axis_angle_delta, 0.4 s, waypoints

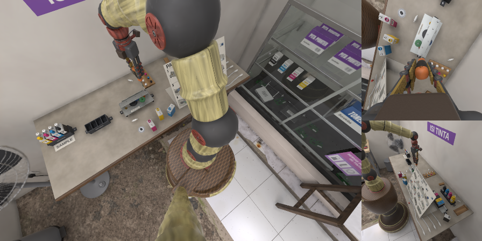R 541 -83 1094, 0 -1 -100, 97 26 0, 31. Base. Camera 8 130 1653, 27 -28 -92, -73 -69 -1

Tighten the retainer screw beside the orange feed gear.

position: 0.0 0.0 -0.4; rotation: 0.00 -0.01 -1.00 42.5; gripper: 2.2
base: 0.0 0.0 0.0
